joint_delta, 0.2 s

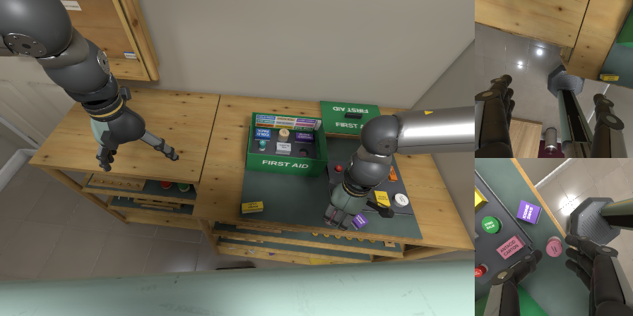R joints 103 58 -130 133 -71 -12 20, 321 -312 941, -9 -11 -99, -77 63 0, 37, tips 0 -28 145, 23 26 146, 0 27 147, -23 26 146. L joints 132 45 -120 131 -72 22 -98, 408 210 1142, 0 0 -100, 0 -100 0, 126, tips 0 76 145, 23 -74 147, 0 -74 147, -23 -74 147. Torso joints 837. Base. Camera 125 -4 1550, 55 -2 -83, -4 -100 0

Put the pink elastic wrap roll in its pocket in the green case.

R499500500500500500500502t500498500i500502500m500500500r500502501 B500500500
